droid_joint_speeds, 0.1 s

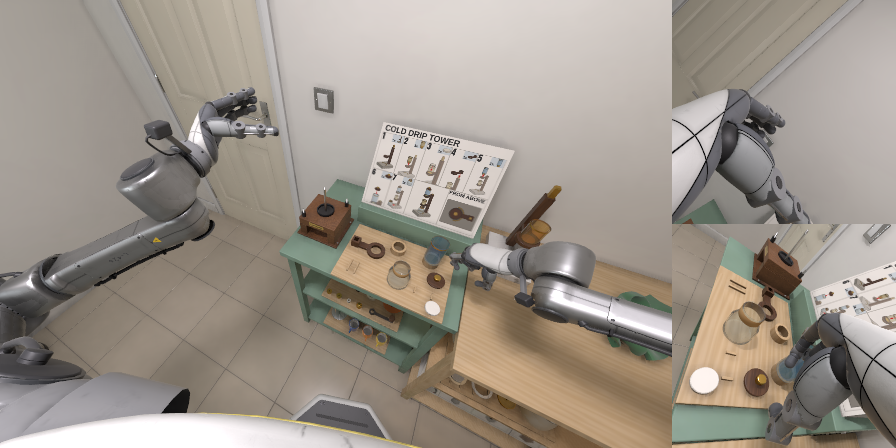R joints 31 76 -63 126 41 -34 23, 523 -284 158, 10 -4 -99, 66 75 3, 30, tips 14 18 126, 17 82 125, 7 47 80, -11 43 71. L joints 14 63 -21 139 -14 -45 158, 580 243 543, 64 -77 1, -76 -64 -14, 104, tips 9 10 133, 25 -112 135, 7 -113 135, -11 -113 131. Torso joints 833. Base. Camera 132 13 750, 66 11 -75, 17 -99 0

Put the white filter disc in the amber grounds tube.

[-0.02, -0.34, -0.29, -0.12, 0.02, 0.06, -0.37, 0.73, 0.000, 0.043, -0.003, 0.002, -0.040, -0.008, 0.003, 0.001, -0.022, 0.010, 0.001, -0.013, 0.00, 0.00, 0.00, 0.00, 0.00, 0.00, 0.00, 0.00, 0.000, 0.000, 0.000, 0.000, 0.000, 0.000, 0.000, 0.000, 0.000, 0.000, 0.000, 0.000, 0.000, 0.000, 0.000, 0.00]
